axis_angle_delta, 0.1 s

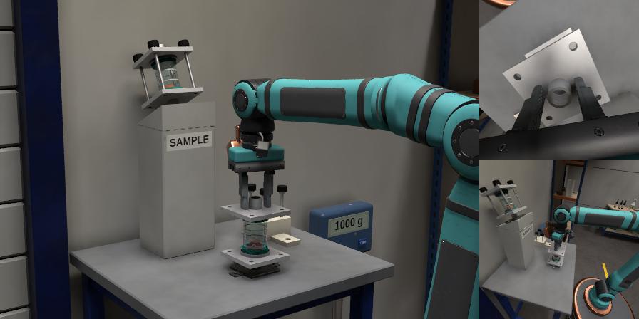R 480 180 154, 0 0 -100, -9 100 0, 42. Camera -888 584 529, 95 -25 -19, -26 -97 1

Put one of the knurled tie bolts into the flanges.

position: 0.1 0.0 1.3; rotation: -0.09 1.00 -0.01 0.1
